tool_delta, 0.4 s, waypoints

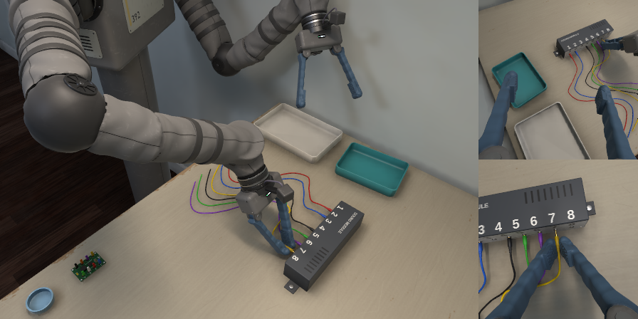R 98 698 468, 40 85 -35, -66 1 -75, 4. L 211 507 748, 18 73 -66, -98 5 -21, 124. Camera 718, 0 69 73, 100 0 0

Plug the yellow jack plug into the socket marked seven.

R507500503500500500496 L500500500
